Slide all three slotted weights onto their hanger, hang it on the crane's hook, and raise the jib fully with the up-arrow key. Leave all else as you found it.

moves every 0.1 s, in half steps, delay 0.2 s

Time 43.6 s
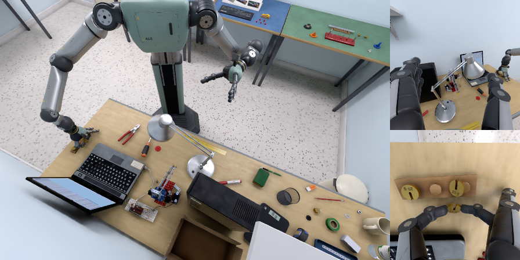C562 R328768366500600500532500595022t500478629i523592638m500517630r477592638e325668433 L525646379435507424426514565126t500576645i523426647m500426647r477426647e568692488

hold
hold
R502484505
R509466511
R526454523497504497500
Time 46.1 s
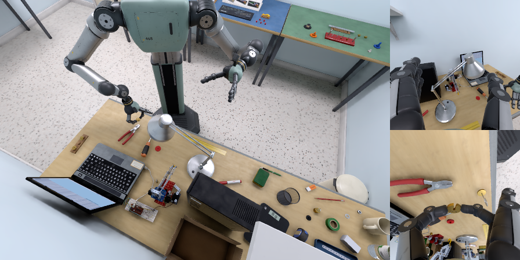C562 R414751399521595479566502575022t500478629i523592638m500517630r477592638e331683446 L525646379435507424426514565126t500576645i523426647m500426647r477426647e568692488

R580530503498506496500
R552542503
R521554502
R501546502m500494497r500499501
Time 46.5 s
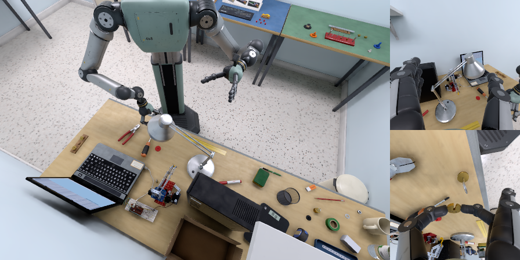C562 R434756400523594476570501571022t500478629i523592638m500517630r477592638e346694441 L525646379435507424426514565126t500576645i523426647m500426647r477426647e568692488

R495530502
hold
R496504502
R498500501499500498500
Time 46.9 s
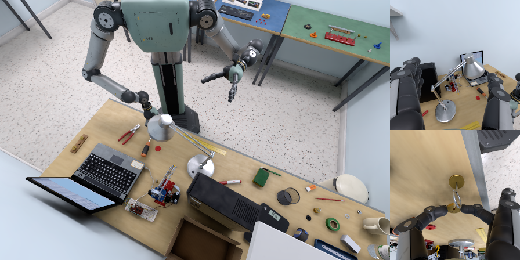C562 R437765400523594476570501571022t500478629i523592638m500517630r477592638e346696444 L525646379435507424426514565126t500576645i523426647m500426647r477426647e568692488

hold
hold
R496508511497500497500
R490514518
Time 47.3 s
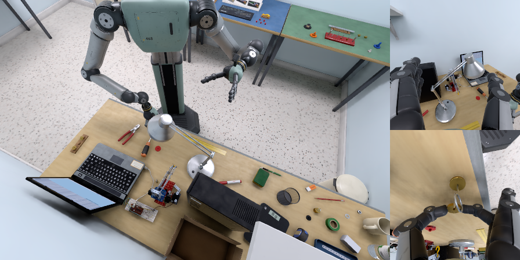C562 R437766400523594476570501571022t500478629i523592638m500517630r477591639e346695445 L525647379435507424426514565126t500576645i523426647m500426647r477426647e568692488

R487512519497500497500
R488504517
R488502517
R489500514
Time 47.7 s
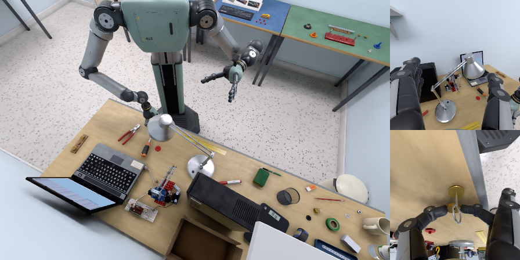C562 R435769402525593474570501571022t500478629i523592638m500517630r477591639e342693447 L525646379435506424426514565126t500576645i523426647m500426647r477426647e568692488

R491498513
R491498513
R490498516
R492500517
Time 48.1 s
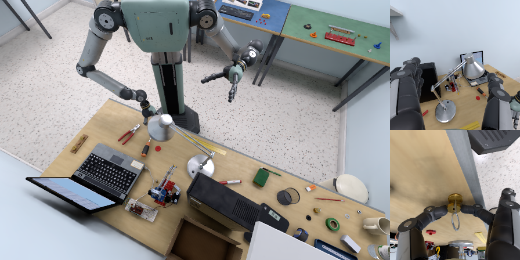C562 R433769405525593474571501571022t500478629i523592638m500517630r477591639e339692449 L525646379435507424426514565126t500576645i523426647m500426647r477426647e568692488

R493502514
R494502511
R496502506
R497504503
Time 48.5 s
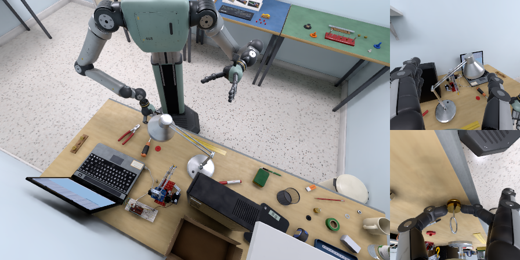C562 R432769408525593474570501571022t500478629i523592638m500517630r477591639e337690451 L525646379435506424426514565126t500576645i523426647m500426647r477426647e568692488

hold
hold
hold
Rt500501500m500497499
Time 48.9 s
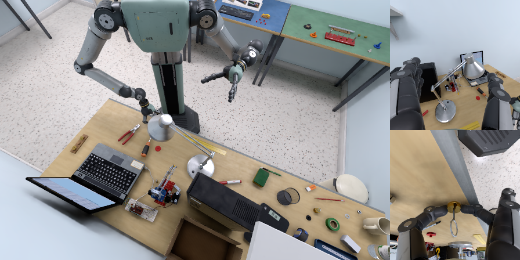C562 R431770409525593474570501571022t500478629i523592638m500517630r477591639e336690451 L525646379435507424426514565126t500576645i523426647m500426647r477426647e568692488

Rt500501500m500499500
Rt500499500m500501500
hold
Rt500498500m500501500
Rt500498500m500501500
Rt500494501i500501500m500506500r500501499
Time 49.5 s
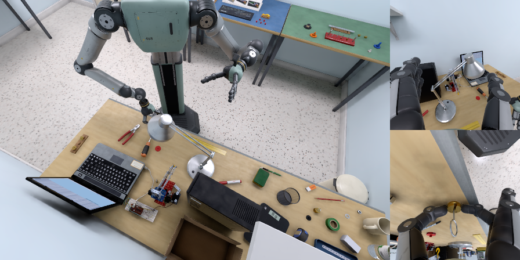C562 R431770409525593474570501571024t500477629i523592638m500518631r477591639e336690451 L525646379435507424426514565126t500576645i523426647m500426647r477426647e568692488

Rt500491500i500505496m500510500r500506495
Rt500491500i500508494m500511500r500507494
Rt500492500m500509500r500509493
Rt500496500i500507494m500507500r500507494
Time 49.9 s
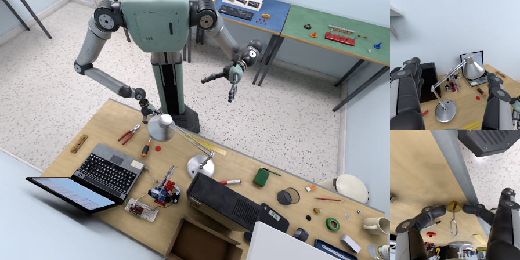C562 R431770409525593474570501571031t500473629i523592638m500522630r477592638e336690451 L525646379435507424426514565126t500576645i523426647m500426647r477426647e568692488

Rt500497500i500506494m500502500r500506495
Rt500502500m500498500
Rt500504501m500497501
hold
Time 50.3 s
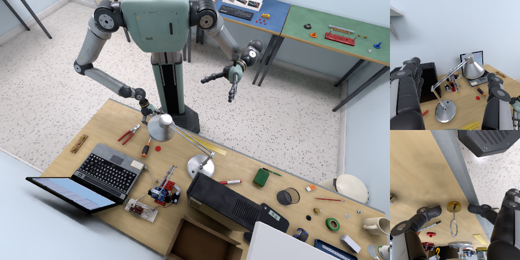C562 R431770409525593474570501571046t500467629i523598634m500530630r477600631e336690451 L525646379435507424426514565126t500576645i523426647m500426647r477426647e568692488

Rt500504500
Rt500508497i500503497m500490496r500497503
Rt500513495i500499500m500481492r500494505
R500492500t500500501i500506494m500500501r500500499
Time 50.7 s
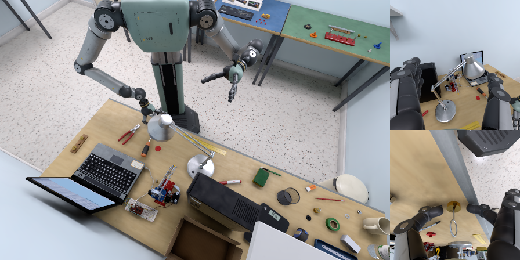C562 R431770409525593474570501571040t500470629i523598633m500528630r477603629e336690451 L525646379435506424426514565126t500576645i523426647m500426647r477426647e568692488

R501478502t500497501r500502498
R501464502t500493503i500509492m500512505
R498450501t500496501m500506502
R496442502i500504496m500502500
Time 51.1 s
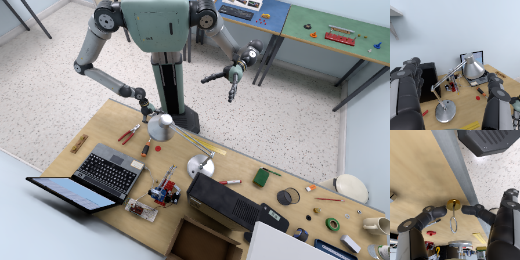C562 R431768409525593474570501571029t500475628i523597634m500522629r477600631e336690451 L525646379435507424426514565126t500576645i523426647m500426647r477426647e568692488

R493438499i500504497
R481446493
R464458488i500503497
R459472488i500501499
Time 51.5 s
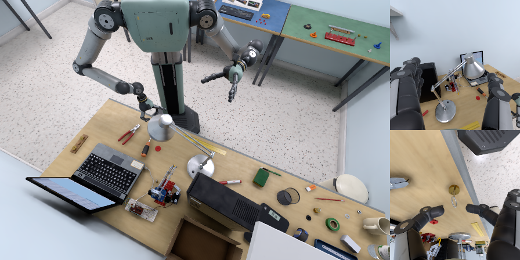C562 R431756409525593473570501571038t500471629i523600631m500527631r477603629e336689449 L525646379435506424426514565126t500576645i523426647m500426647r477426647e568692488

R470484492
R483492497
hold
hold
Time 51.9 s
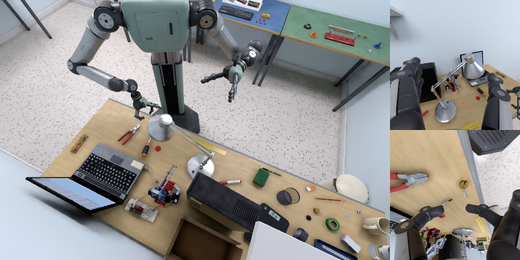C562 R424749406525593473570501571038t500471629i523603629m500527631r477603629e332684446 L525646379435507424426514565126t500576645i523426647m500426647r477426647e568692488

R500500500
R498500501
Rt500499502m500502502
Rt500490509m500512510
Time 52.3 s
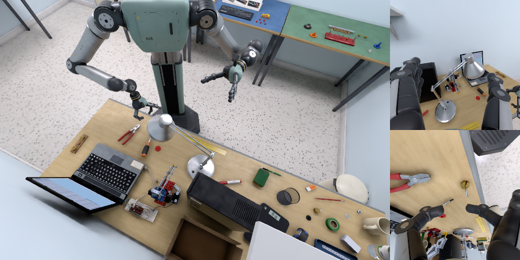C562 R423749406525593474570501571038t500471629i523603629m500527631r477603629e331683446 L525646379435507424426514565126t500576645i523426647m500426647r477426647e568692488

Rt500474516m500529516
Rt500460515m500536515
Rt500462508m500531507
Rt500474501m500521501
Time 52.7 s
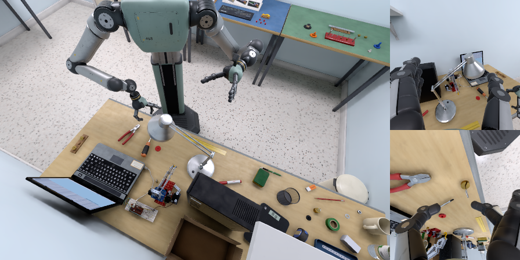C562 R423749406525593474570501571070t500457641i523603629m500545644r477603629e331683446 L525646379435507424426514565126t500576645i523426647m500426647r477426647e568692488

Rm500511499
hold
hold
R488500497502502495500t500503500m500496500
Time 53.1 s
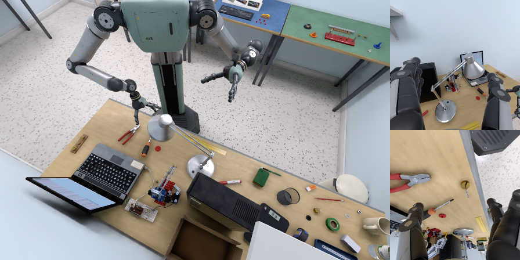C562 R423749406525593474570501571126t500425645i523603629m500573647r477603629e331683446 L525646379435507424426514565126t500576645i523426647m500426647r477426647e568692488

R470500492506506489500t500507500m500493500
R446500483510512482500t500510500m500490500
R429500475513516476500t500511499m500490499
R415502468514518474500t500509499m500490499
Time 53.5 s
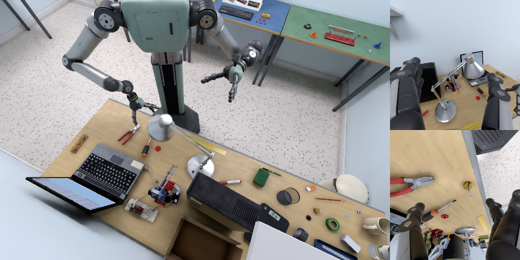C562 R419749404529592476573495569121t500430646i523603629m500568647r477603629e327680448 L525646379435506424426514565126t500576645i523426647m500426647r477426647e568692488

R409502465517520475500t500508499m500490499
R405502460519522478500t500506500m500489500
R404502458522522481500t500506500m500489500
R402504459522524486500t500506500m500488500
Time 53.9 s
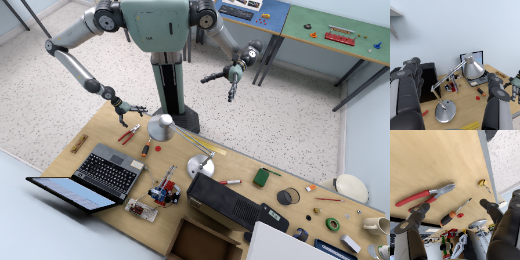C562 R401750397543589482579474556098t500440645i523603629m500556646r477603629e315661454 L525646379435507424426514565126t500576645i523426647m500426647r477426647e568692488

R402504459522524490500t500508500m500488500
R403504461523524496500t500508500m500488500
R403504461524526500500t500509500m500488500
R406504462522528505500t500509500m500488500
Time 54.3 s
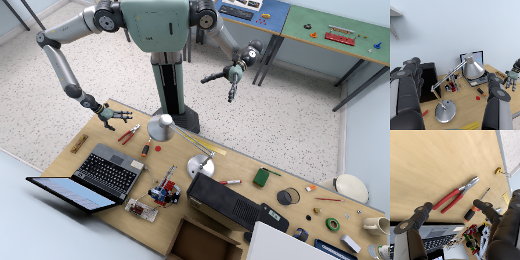C562 R379751388548587488584458536078t500447645i523603629m500543646r477603629e311652453 L525646379435507424426514565126t500576645i523426647m500426647r477426647e568692488

R406504464521528508500t500509500m500489500
R411504468521526512500t500509500m500495500
R414502471518526516500t500509500m500496500
R420500475517526519500t500510500
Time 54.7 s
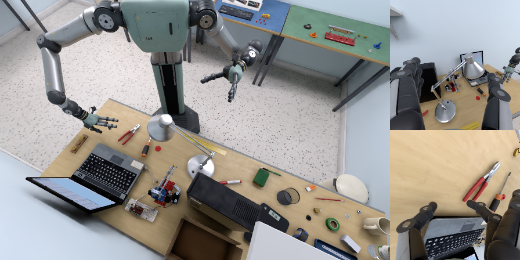C562 R358753379543590494590457510056t500456645i523603629m500530646r477603629e313653450 L525646379435507424426514565126t500576645i523426647m500426647r477426647e568692488

R422500478516526521500t500511500
R427498480513526525500t500503499i500499501m500495499r500499501
R433496482512526525500t500512497i500496504m500480494r500496504
R437496487512524525500t500502500i500499500m500501500r500500501
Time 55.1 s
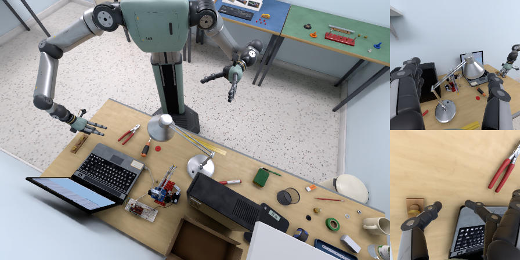C562 R340753374530595498595470487044t500466645i523603629m500527646r477603629e315656443 L525646379435507424426514565126t500576645i523426647m500426647r477426647e568692488

R440496490510524526500t500502500m500503501
R448496491507522525500t500501501i500502498m500511503e506492475
R456496496506518522500r500501499e504486476
R470494496503512516500e503488483
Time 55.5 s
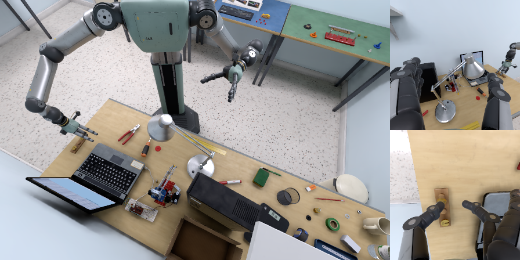C562 R326753371512599502594489468036t500470644i523601630m500523646r477601630e318657438 L525646379435507424426514565126t500576645i523426647m500426647r477426647e568692488

R485498500502506510500e503494488
R492498502501502506500r500502498
hold
hold
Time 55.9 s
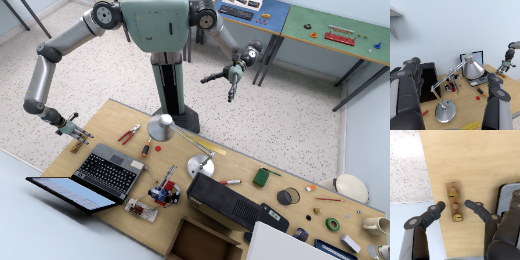C562 R320753370502600504592500461038t500472645i523603629m500527647r477601631e318654435 L525646379435507424426514565126t500576645i523426647m500426647r477426647e568692488

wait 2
R502514504499502498500t500501500m500499500r500502498
R502532504497506499500t500503500i500499501m500494499r500501499
R499542503497506499500t500501500i500500501m500499500r500502498
R498544501497506499500t500504499i500499501m500494498r500501499
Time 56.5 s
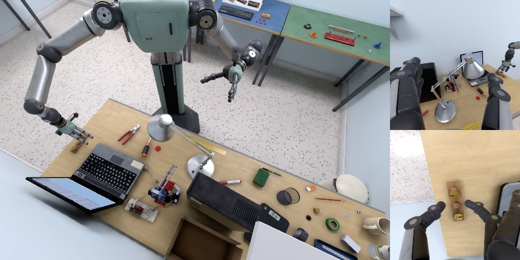C562 R320753370502600504592500460038t500472645i523603629m500527647r477601631e318655435 L525646379435507424426514565126t500576645i523426647m500426647r477426647e568692488

R499536503t500499500i500500499m500502500r500503497
R501526502t500499500
R501510502i500503497m500503501
hold
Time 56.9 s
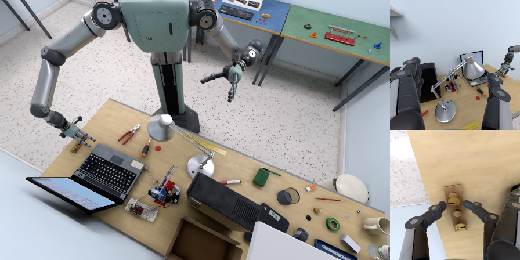C562 R320763370503600503590499456031t500474644i523601631m500523645r477600632e320659434 L525646379435507424426514565126t500576645i523426647m500426647r477426647e568692488

Ri500504496
Ri500504496
hold
hold
Rt500503500i500503497m500497500r500502498
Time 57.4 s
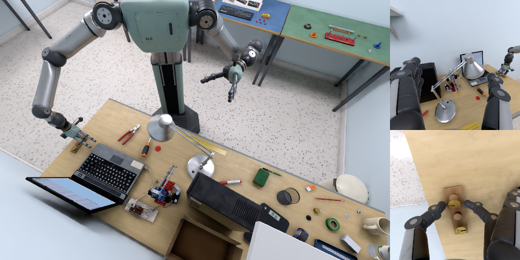C562 R320765370503600503590499456035t500473645i523600631m500526646r477600631e321660434 L525646379435507424426514565126t500576645i523426647m500426647r477426647e568692488

Rt500504500m500496500
Rm500496500
Rt500504500i500503497m500496500r500503497
Rt500504500m500496500
Rt500504500m500496500
Rt500504500m500496500
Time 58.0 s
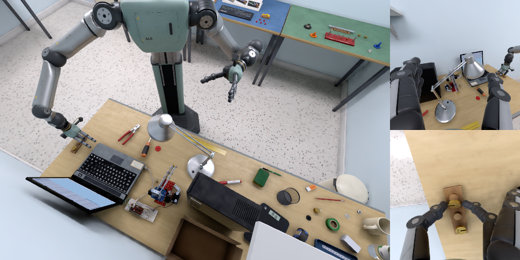C562 R320765370503600503590499456028t500476644i523599632m500522646r477599632e321660434 L525646379435507424426514565126t500576645i523426647m500426647r477426647e568692488

Rt500499500m500499500
Rt500502499i500502498m500495498r500502498
Rt500504498i500499501m500492497r500499501
Ri500496503r500496503
Rt500505499i500496503r500495503
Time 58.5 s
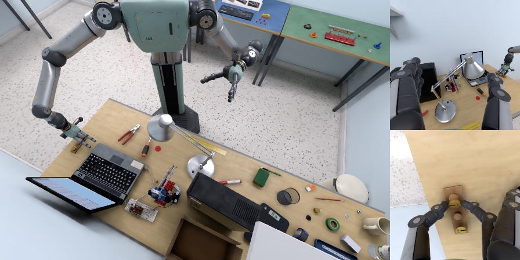C562 R320765370503600502590499456023t500478645i523599632m500519647r477599632e321660434 L525646379435507424426514565126t500576645i523426647m500426647r477426647e568692488

Ri500496503r500495503
R501498502i500495504r500494504
Ri500494504r500493504
R501492502i500496502r500493504
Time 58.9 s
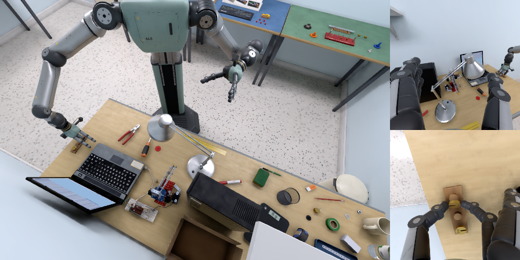C562 R320765370503600502590499456021t500479644i523594636m500518646r477593637e321660434 L525646379435507424426514565126t500576645i523426647m500426647r477426647e568692488

R502484504i500499500r500493504
R501482506493500503500i500498501r500495503
R502490508483500510500i500495503
R503496512474500514500
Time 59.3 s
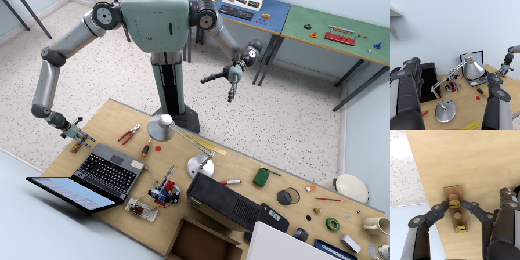C562 R320763370503600502590499456021t500479645i523589640m500518646r477586641e320659434 L525646379435507424426514565126t500576645i523426647m500426647r477426647e568692488

R506498513469500514500
R506498513467500515500
R508500512466500518500
R508500512466498518500
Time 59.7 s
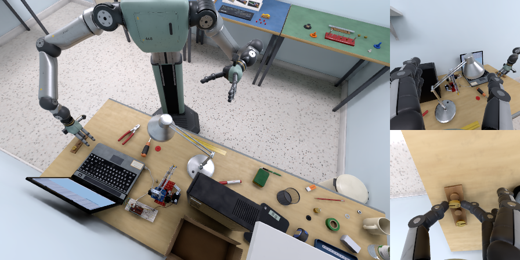C562 R320762371493599485590499456021t500479645i523585642m500518646r477583643e313652445 L525646379435507425426514565126t500576645i523426647m500426647r477426647e568692488

R508500512467498515500
R505502511473500512500
R502504510481500511500
R502504508488500508500
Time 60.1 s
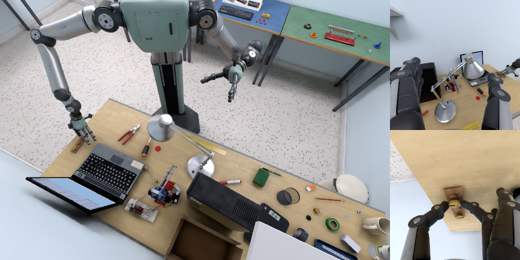C562 R321762373482591462590500456021t500479645i523584642m500518646r477582643e310645452 L525646379435507424426514565126t500576645i523426647m500426647r477426647e568692488

R502508504493500503500
R502510504
hold
hold
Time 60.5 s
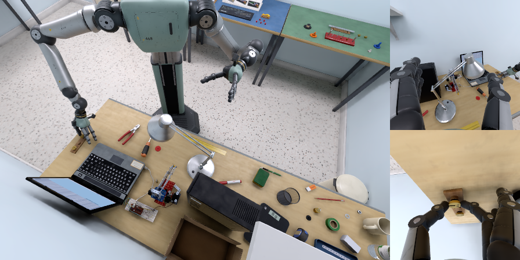C562 R321763374477586454590500456021t500479645i523584642m500518646r477582643e309645454 L525646379435507424426514565126t500576645i523426647m500426647r477426647e568692488

hold
Rt500502499m500497499
Rt500501500m500499500
Rt500499500m500501500
Rt500499500
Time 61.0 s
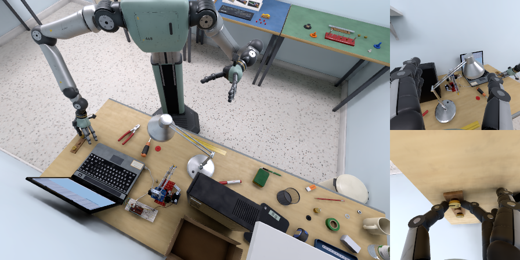C562 R321765374477585453590500456022t500479645i523584642m500518646r477582643e310645454 L525646379435507424426514565126t500576645i523426647m500426647r477426647e568692488

Rt500498500m500501500
Rm500501500
Rt500495500i500501499m500505500r500501499
Rt500495500i500509494m500506500r500510494
Ri500513491r500515491
Ri500513491r500516490
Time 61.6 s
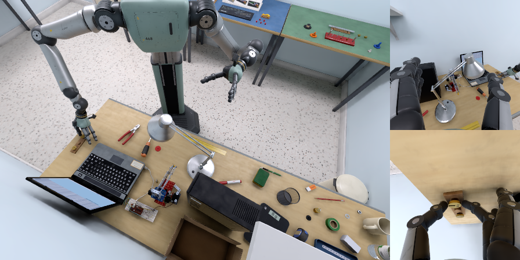C562 R321765374477585453590500456026t500477645i523584642m500521646r477583643e310645454 L525646379435507424426514565126t500576645i523426647m500426647r477426647e568692488

Ri500510493r500511492
Rt500499500i500507495m500501500r500506495
Ri500505496
hold
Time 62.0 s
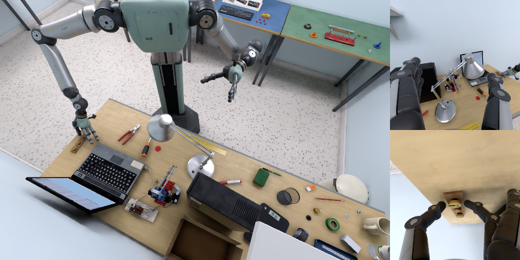C562 R321765374477585453590500456036t500473645i523599632m500526646r477599632e310645454 L525646379435507424426514565126t500576645i523426647m500426647r477426647e568692488

R499496503500498500500r500501498
R497494503502494499500
R497492503504486498500i500502498r500501499
R497492503504476498500r500504496
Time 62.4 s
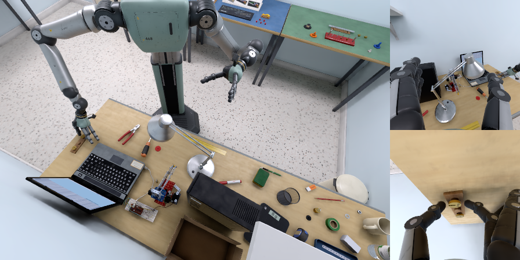C562 R321764374478586453590500457036t500472645i523601631m500526646r477601631e309645454 L525646379435507424426514565126t500576645i523426647m500426647r477426647e568692488

R497494503505472498500r500504496
R498496501507470497500
R498496501508468498500r500504496
R498496501506466499500r500504496
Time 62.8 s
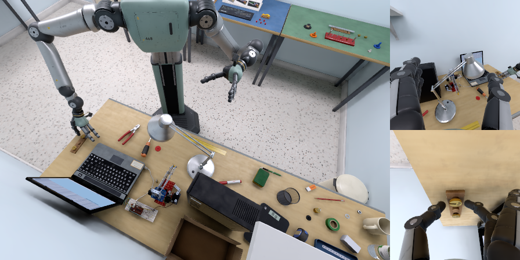C562 R321764375486587453596500471037t500472645i523601631m500526646r477600631e309642454 L525646379435507424426514565126t500576645i523426647m500426647r477426647e568692488

R498496501506466499500r500504496
R498498501508468498500
R500498500508468498500
R498500501507468501500
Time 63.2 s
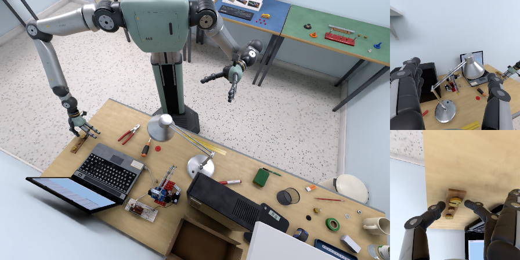C562 R321763375499590456600500499037t500472645i523601631m500526646r477600632e308639454 L525646379435507424426514565126t500576645i523426647m500426647r477426647e568692488

R498500501507468501500
R501500502507468501500
R501500502507470501500
R500502500505474502500
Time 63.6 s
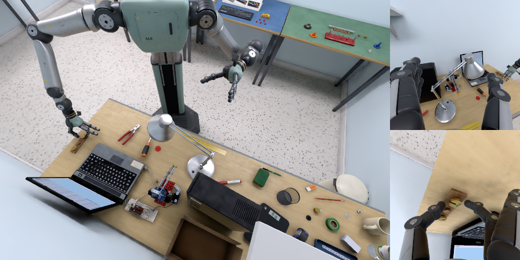C562 R320764374509592463597500523037t500472645i523601631m500526646r477599632e309640453 L525646379435507424426514565126t500576645i523426647m500426647r477426647e568692488

R500500500505482502500
R500500500503488501500
R501498502502494499500
R501498502500498500500
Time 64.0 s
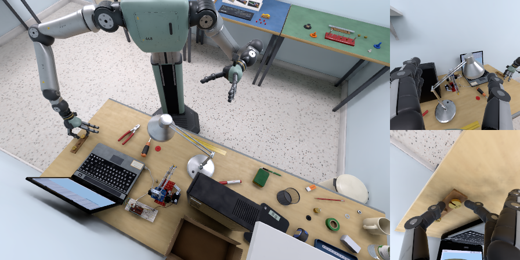C562 R320764374514594468592500539037t500472645i523601631m500526646r477599632e309643452 L525646379435507424426514565126t500576645i523426647m500426647r477426647e568692488

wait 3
Rt500503500i500502498m500497500r500503497
Rt500505500m500496500
Rm500496500
Rt500505500m500496500
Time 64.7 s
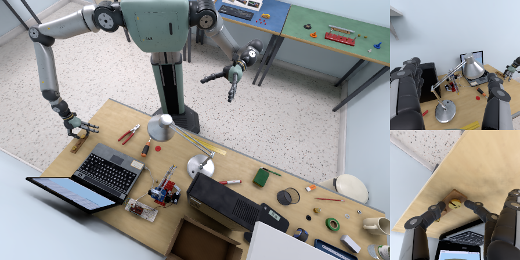C562 R320764374514594469591500541036t500472645i523601631m500526646r477599632e309643451 L525646379435507424426514565126t500576645i523426647m500426647r477426647e568692488

Rt500505500m500496500
Rt500505500m500496500r500504496
Rt500505500m500496500
Rt500501500m500499500
Rt500503499i500501499m500494498r500503497
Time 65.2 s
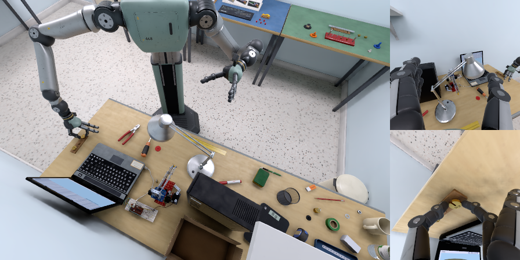C562 R320764374514594469591500541024t500479645i523600631m500520646r477598633e309643451 L525646379435507424426514565126t500576645i523426647m500426647r477426647e568692488

Rt500504498i500497502m500491497r500499501
Rt500506498i500495504m500490497r500497502
Ri500495504r500496503
Ri500497502m500492498r500496503
Ri500499501r500494504
